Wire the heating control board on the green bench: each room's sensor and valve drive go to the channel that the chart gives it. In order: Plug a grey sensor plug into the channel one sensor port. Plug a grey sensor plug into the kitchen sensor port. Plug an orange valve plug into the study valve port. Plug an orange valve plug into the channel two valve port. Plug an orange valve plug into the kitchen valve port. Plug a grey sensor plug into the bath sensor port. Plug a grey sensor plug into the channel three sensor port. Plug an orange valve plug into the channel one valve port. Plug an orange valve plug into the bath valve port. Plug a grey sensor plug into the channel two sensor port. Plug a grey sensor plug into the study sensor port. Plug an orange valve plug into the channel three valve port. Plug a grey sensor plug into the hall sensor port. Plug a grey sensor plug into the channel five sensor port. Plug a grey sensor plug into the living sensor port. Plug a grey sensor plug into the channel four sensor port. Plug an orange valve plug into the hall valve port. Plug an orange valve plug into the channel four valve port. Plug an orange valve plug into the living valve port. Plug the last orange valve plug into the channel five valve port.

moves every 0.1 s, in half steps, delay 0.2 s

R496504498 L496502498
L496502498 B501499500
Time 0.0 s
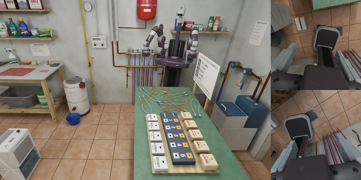C529 R535661727500600500406500534094e569556756 L660646666500600500406500535094e670556723

B502495501
B505489503
B507483505
B510478506
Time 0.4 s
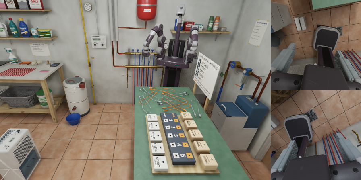C529 R534661727500600500406500534094e568557756 L659647666500600500406499535094e669556723

B512472507
B514467509
B516463510
B519458511
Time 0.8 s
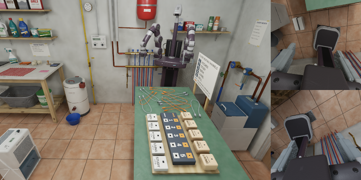C529 R523661724500600500405500532094e558557754 L649647666500600500406500533094e660556723

B521454513
B522450514
B524446515
B526442515
